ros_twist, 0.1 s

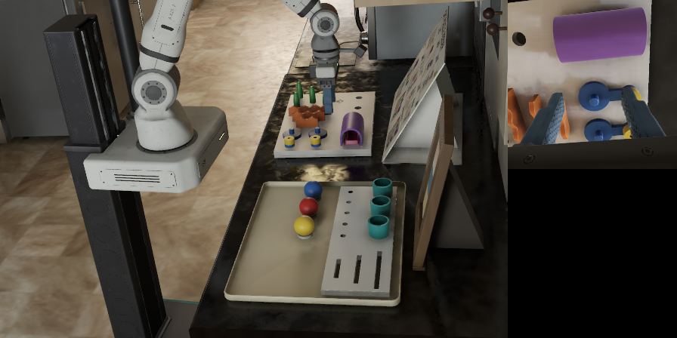R 482 116 116, 0 0 -100, 9 -100 0, 58. Base. Camera 871 -1664 939, -29 83 -48, 96 27 -11

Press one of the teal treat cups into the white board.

twist: {linear: {x: 0.120, y: -0.205, z: -0.008}, angular: {x: 0.00, y: 0.00, z: 0.00}}
gripper: {position: 0.058}
cmd_vel: {linear: {x: 0.000, y: 0.000}, angular: {z: 0.00}}
